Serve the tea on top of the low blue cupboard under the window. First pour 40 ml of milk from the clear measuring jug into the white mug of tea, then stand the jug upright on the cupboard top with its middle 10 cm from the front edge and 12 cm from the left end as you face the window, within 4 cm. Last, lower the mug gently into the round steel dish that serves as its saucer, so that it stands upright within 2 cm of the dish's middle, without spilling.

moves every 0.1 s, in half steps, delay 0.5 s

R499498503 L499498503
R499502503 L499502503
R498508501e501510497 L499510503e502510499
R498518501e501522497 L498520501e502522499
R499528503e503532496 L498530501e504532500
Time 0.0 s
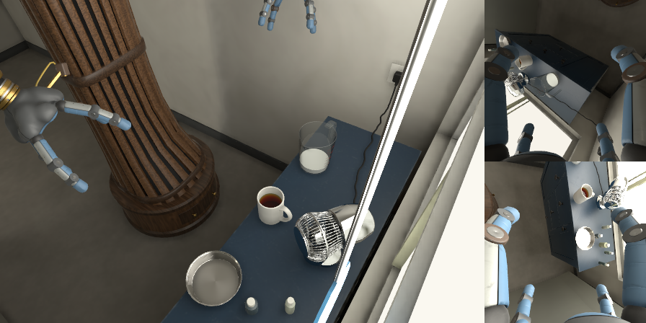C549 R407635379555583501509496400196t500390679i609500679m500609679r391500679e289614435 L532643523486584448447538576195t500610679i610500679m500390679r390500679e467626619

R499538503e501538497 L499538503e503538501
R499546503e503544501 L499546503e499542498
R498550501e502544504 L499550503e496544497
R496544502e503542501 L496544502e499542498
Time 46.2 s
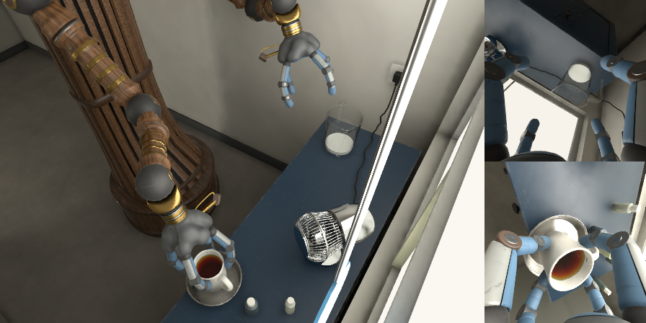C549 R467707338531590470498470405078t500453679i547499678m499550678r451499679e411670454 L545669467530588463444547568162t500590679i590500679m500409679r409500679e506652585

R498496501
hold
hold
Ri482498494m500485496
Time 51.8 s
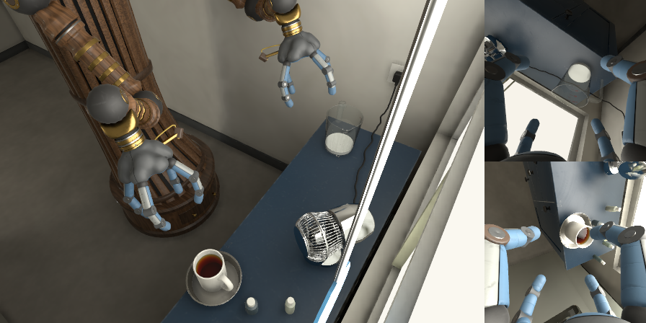C549 R447672363531590470498469405120t500430679i569500679m500570678r431500678e409674463 L545669467530588463444547568162t500590679i590500679m500409679r409500679e506652585

done
